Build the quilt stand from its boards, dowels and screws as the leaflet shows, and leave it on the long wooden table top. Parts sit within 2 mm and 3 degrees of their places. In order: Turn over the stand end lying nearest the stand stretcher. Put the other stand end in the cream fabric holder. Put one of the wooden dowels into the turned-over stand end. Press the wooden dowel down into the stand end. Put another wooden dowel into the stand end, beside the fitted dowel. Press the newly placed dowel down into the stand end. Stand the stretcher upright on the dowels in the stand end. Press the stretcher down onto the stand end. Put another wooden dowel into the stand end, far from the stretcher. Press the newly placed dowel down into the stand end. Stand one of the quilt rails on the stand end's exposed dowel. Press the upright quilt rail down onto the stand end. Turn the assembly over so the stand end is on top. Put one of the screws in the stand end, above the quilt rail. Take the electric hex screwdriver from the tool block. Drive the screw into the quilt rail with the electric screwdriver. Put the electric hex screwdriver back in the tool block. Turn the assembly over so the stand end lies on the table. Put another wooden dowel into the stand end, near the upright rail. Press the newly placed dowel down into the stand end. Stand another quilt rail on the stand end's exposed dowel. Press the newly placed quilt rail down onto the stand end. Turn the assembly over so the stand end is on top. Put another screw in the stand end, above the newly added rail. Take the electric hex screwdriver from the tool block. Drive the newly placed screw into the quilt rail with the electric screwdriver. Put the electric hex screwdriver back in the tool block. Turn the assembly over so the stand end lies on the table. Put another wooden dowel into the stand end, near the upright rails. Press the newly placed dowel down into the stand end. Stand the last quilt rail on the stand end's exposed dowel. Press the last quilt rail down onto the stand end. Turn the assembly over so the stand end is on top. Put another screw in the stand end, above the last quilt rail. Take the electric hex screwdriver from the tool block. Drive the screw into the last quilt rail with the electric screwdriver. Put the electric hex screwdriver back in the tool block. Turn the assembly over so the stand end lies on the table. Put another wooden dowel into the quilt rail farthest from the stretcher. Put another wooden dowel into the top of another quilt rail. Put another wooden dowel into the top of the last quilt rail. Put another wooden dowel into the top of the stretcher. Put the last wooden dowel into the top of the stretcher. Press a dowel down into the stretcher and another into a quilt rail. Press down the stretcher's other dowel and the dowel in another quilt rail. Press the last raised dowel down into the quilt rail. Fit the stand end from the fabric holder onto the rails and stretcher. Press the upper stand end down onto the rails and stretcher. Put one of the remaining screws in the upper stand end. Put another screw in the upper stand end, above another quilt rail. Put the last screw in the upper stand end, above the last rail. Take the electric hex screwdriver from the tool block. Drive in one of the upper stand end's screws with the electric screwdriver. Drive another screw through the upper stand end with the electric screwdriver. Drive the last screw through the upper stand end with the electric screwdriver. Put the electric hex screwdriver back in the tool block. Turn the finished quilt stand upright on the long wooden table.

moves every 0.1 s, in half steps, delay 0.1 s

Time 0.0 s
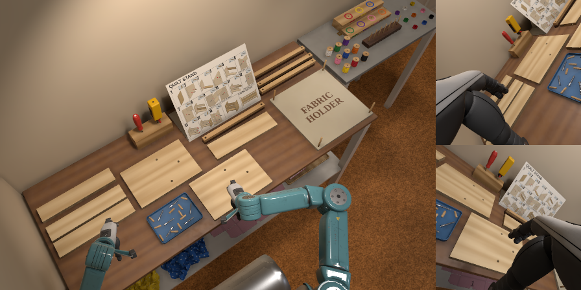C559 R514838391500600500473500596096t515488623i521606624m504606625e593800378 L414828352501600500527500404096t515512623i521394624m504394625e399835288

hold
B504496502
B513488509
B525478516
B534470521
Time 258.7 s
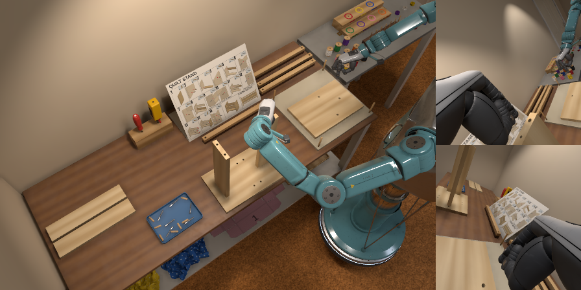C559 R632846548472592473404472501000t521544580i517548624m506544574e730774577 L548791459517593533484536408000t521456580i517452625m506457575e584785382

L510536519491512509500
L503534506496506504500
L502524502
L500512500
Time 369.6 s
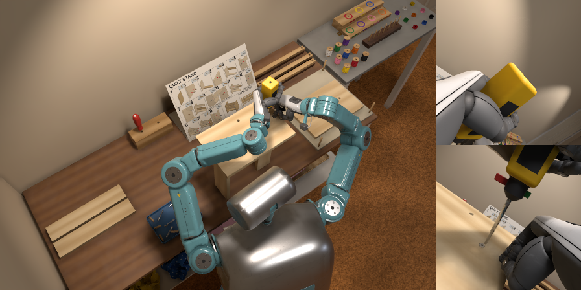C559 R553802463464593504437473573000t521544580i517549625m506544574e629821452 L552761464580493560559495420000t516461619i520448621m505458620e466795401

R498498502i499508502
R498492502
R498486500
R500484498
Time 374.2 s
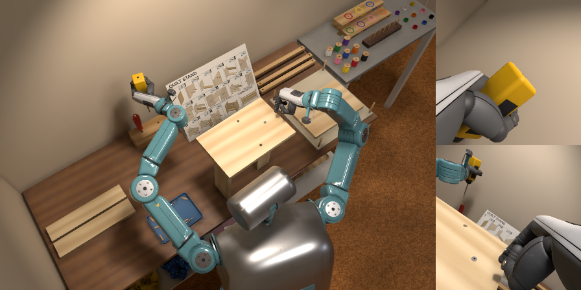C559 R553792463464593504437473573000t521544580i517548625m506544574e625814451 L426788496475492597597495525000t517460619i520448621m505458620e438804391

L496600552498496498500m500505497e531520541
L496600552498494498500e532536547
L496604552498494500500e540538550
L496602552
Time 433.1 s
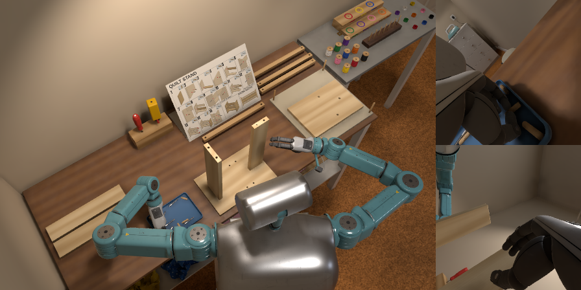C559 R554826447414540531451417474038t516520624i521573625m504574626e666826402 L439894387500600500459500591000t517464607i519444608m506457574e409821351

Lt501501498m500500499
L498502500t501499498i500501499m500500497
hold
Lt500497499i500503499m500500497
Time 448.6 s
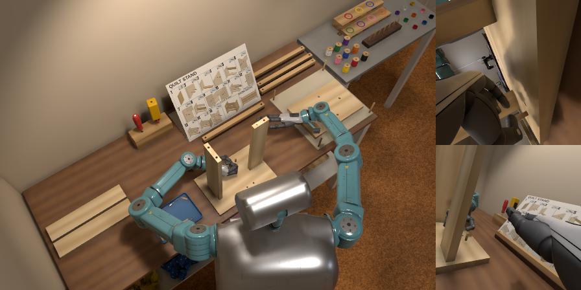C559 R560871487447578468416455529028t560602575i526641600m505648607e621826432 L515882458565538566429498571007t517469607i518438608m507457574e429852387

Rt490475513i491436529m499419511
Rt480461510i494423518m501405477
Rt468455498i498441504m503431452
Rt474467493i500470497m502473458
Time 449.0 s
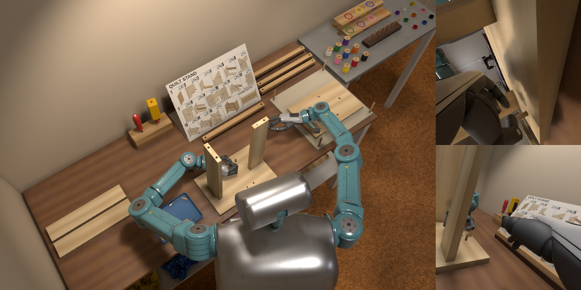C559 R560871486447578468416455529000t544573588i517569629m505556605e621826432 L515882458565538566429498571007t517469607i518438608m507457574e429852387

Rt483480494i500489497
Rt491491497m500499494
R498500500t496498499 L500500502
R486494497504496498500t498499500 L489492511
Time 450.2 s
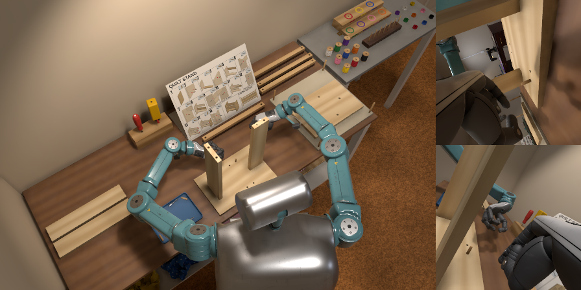C559 R531860479467592479408464485000t521544581i517547624m506544574e600815434 L496869469558545568421513560007t517469607i518438608m507457574e425845387

R436522446512486495500 L466472471459464484500
R455548436506494499500 L466472473459464484500
R464560433e532496501 L466472475459466482500
R475560446 L464472475459466482500
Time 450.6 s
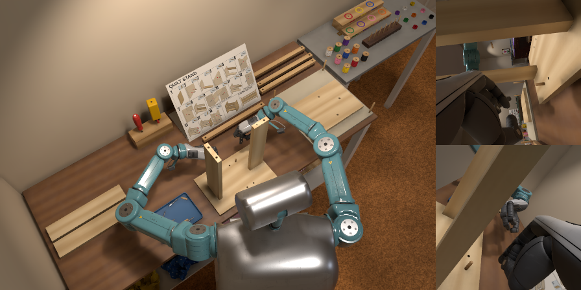C559 R521866469471594483408467477000t521544581i517547624m506544574e602813434 L489864464548558566412534534007t517469607i518438608m507457574e418839376

R485558467 L464472475459466482500
R493546485 L464470477459464482500
R499534494 L464472477459466484500
R500518498 L464472477459466484500
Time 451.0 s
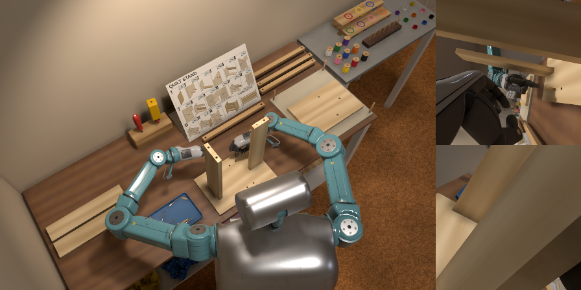C559 R517877462470594483408467477000t521544581i517547624m506544574e602818434 L480858458539572557414551495007t517469607i518438608m507457574e412831367

L464472477459466482500
R500502502 L464472477459464482500
L462472477457464484500
R500500500 L462472477457466484500
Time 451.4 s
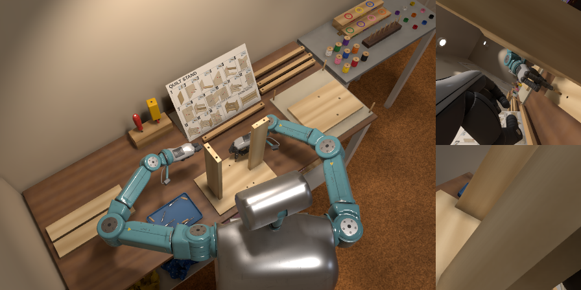C559 R517879462470594483408467477000t521544581i517547624m506544574e602818434 L472852453536583543426553458007t517469607i518438608m507457574e410823358

L462474477457466482500
L462474477459464482500
L462472479459464482500
L462472479457466482500
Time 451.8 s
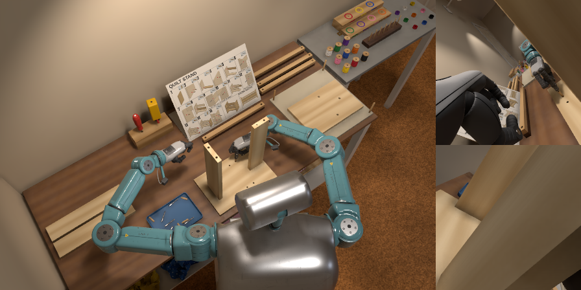C559 R517879462470594483408467477000t521544581i517547624m506544574e602818434 L465848448537588528444546431007t517469607i518438608m507457574e409818351

L462474479457466482500
L465478481463468487500
L471482483469474489500
L479486488477480490500
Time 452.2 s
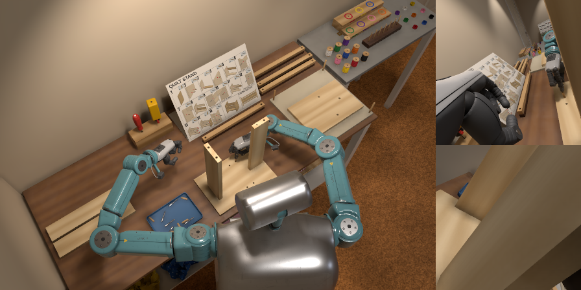C559 R517878462470594483408467477000t521544581i517547624m506544574e602818434 L458843443542590512467528410007t517469607i518438608m507457574e409816347

L487492491485488493500
L494496496492494497500
hold
hold
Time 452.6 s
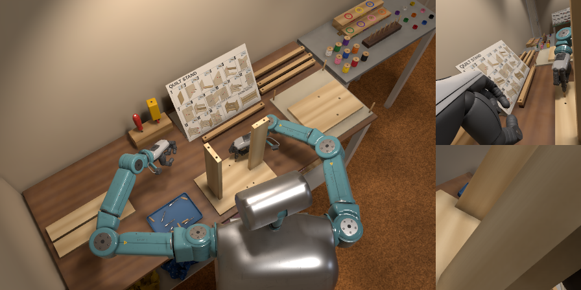C559 R517878462470594483408467477000t521544581i517547624m506544574e602818434 L455841441545589507475520405007t517469607i518438608m507457574e409816347

L500500500
hold
R500502500
R500506502
R498510504
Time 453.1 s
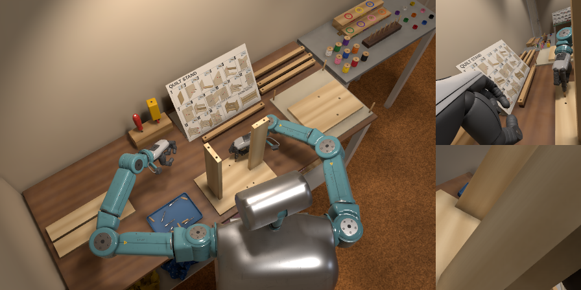C559 R517879462470594483408467477000t521544581i517547624m506544574e602819434 L455841441545589507475520405007t517469607i518438608m507457574e409816347

R498512502
R498514500
R500516500
R500520498
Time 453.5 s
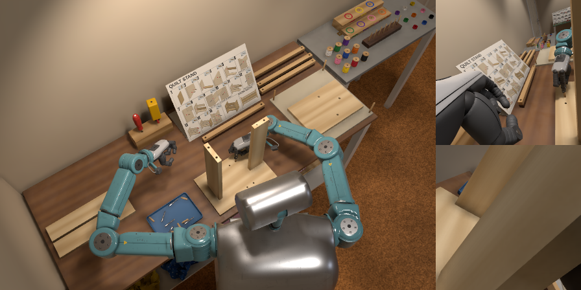C559 R517881463470594483409467477000t521544581i517546624m506544574e601820434 L456841441545589507475520405007t517469607i518438608m507457574e409816347

R500522498
R500524498
R502528498i499503501
R502528498
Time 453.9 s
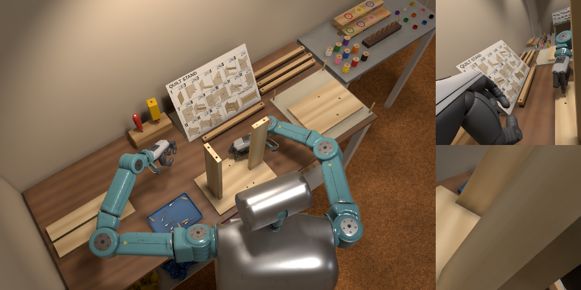C559 R517882463469594483409466477000t521544581i517546624m506544574e601821434 L456841441545589507475520405007t517469607i518438608m507457574e409816347

Ri499504501
R500526498
hold
Ri499504501
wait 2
R502526498i499505502
R502528498
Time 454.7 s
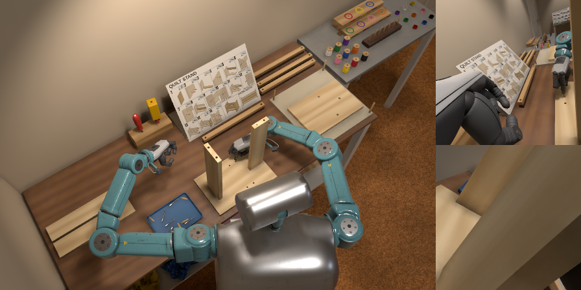C559 R517882463469594483409466477000t521544581i517547624m506544574e601822434 L456841441545589507475520405007t517469607i518438608m507457574e409816347

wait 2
R500528496i499504501
hold
Ri499505502
Ri499507502
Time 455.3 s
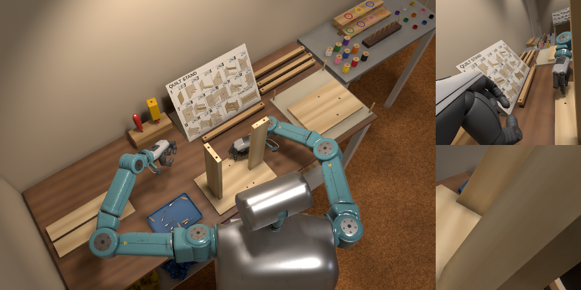C559 R517882463469594483409466478000t521544581i517548625m506544574e601822434 L456841441545589507475520405007t517469607i518438608m507457574e409816347

Ri499506502
R500524498i500503501
R500516498i500502501
R498508500
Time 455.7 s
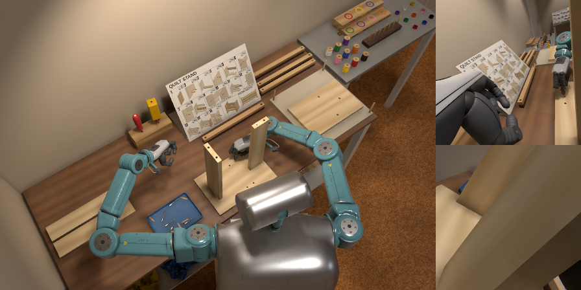C559 R517882463469594483409466477000t521544581i517549625m506544574e601822434 L456841441545589507475520405007t517469607i518438608m507457574e409816347

R498502500
R498488500i499501500
R500472500
R500460500
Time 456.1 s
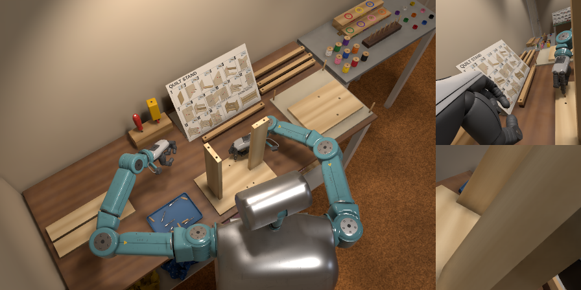C559 R517881463470594483408467477000t521544581i517549625m506544574e601819434 L455841441545589507475520405007t517469607i518438608m507457574e409816347

R500462498i500498500
R500472500i500497499
Ri500498500
hold
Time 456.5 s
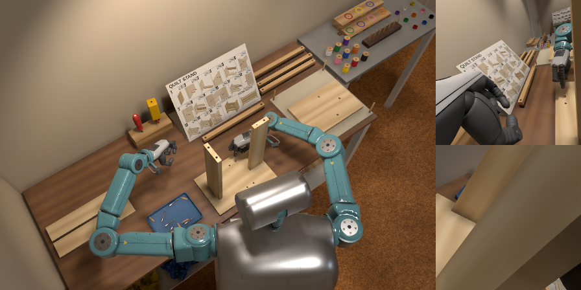C559 R517874463470594483408467477000t521544581i517547624m506544574e602816434 L455841441545589507475520405007t517469607i518438608m507457574e409816347

hold
R507488515
R515472531
R524456550
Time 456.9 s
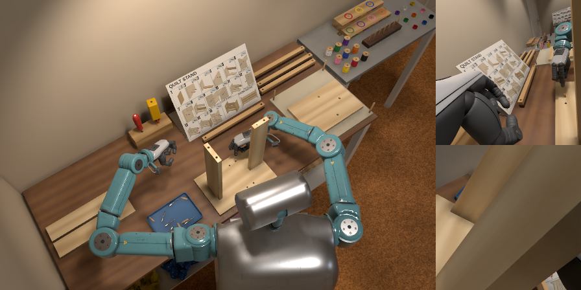C559 R518872465470594483408467477000t521544581i517548624m506544574e602815434 L455841441545589507475520405007t517469607i518438608m507457574e409816347

R531450559
R545458556502496498500
R562478545504492496500
R580506525506488495500
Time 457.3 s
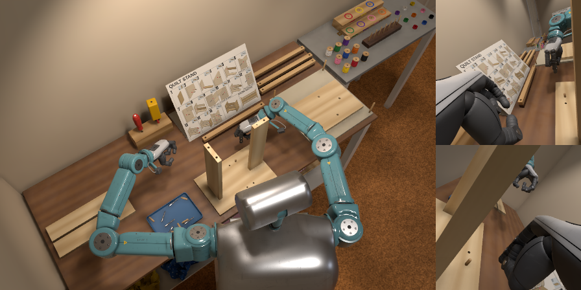C559 R528863477472595484409468474000t521544581i517548624m506544574e597816434 L455841441545589507475520405007t517469607i518438608m507457574e409816347

R594528506506484495500
R603538493508480495500
R604540485509478493500
R604538479508478495500e571492494
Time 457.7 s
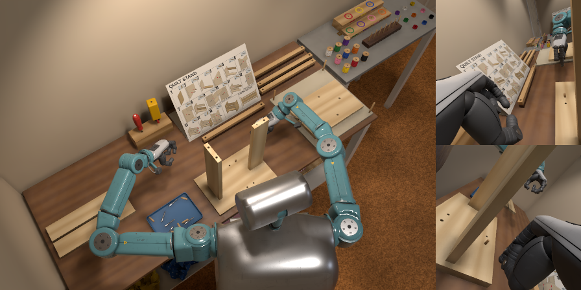C559 R546868477476596486411473462000t521544581i517548624m506544574e609816434 L456841441545589507475520405007t517469607i518438608m507457574e409816347

R603536475508478497500
R603532469508476497500
R601532465508476497500
R602530461508476499500
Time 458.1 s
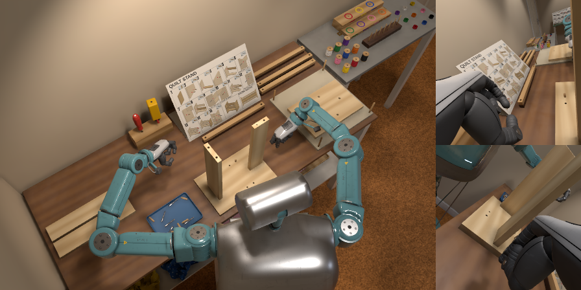C559 R571877471481598489419479445000t521544581i517548624m506544574e624815432 L455841441545589507475520405007t517469607i518438608m507457574e409816347

R600528456506474501500
R599524450506474503500
R595522448508474503500
R587518445508474503500e563486465
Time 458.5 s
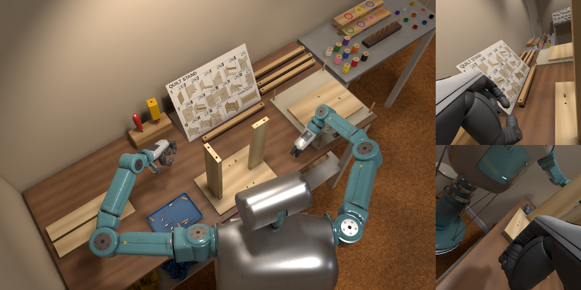C559 R589881462482598491430480432000t521544581i517548624m506544574e640814425 L455841441545589507475520405007t517469607i518438608m507457574e409816347

R569510450508478503500
R521492468504494500500
R471472489502510500500
R429454504498522500500
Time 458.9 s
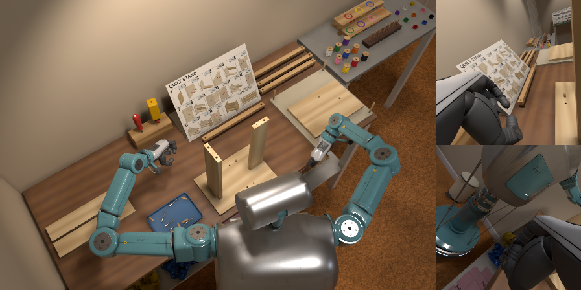C559 R599882454481598494437483424000t521544581i517548624m506544574e648811420 L456841441545589507475520405007t517469607i518438608m507457574e409816347

R409444508496530500500
R403440504494532501500
R404436498492532503500
R406434492488532503500
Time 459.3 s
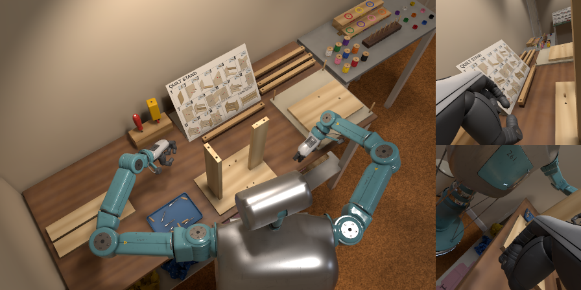C559 R580870455480598495423481440000t521544581i517548624m506544574e645805421 L455841441545589507475520405007t517469607i518438608m507457574e409816347

R409434488486532505500
R411434482483530507500e480462502
R416434477481530506500e482462502
R428442476482526504500
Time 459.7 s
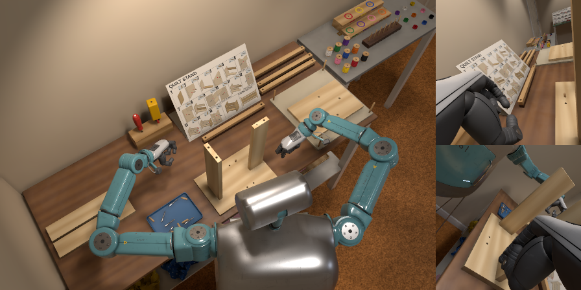C559 R559854451475596488411472464000t521544581i517548624m506544574e641797422 L455841441545589507475520405007t517469607i518438608m507457574e409816347

R442452479486520505500
R461466485490514505500
R475478488492508503500
R488490495496504502500
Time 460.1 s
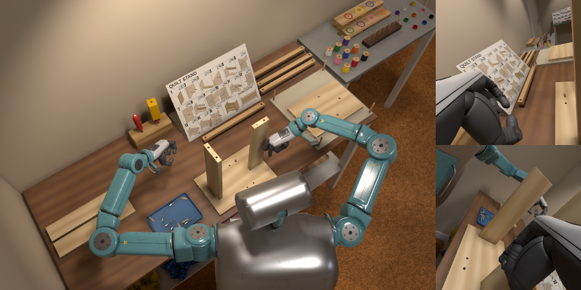C559 R550847447471594484408468476000t521544581i517548624m506544574e639793422 L455841441545589507475520405007t517469607i518438608m507457574e409816347

hold
R500500500
hold
hold
B498502497
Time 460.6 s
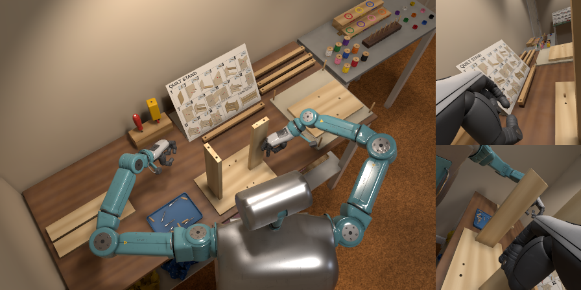C559 R549846447471594483408467477000t521544581i517548624m506544574e639793422 L455841441545589507475520405007t517469607i518438608m507457574e409816347

B492508487
B483517473
B474527458
B467535447
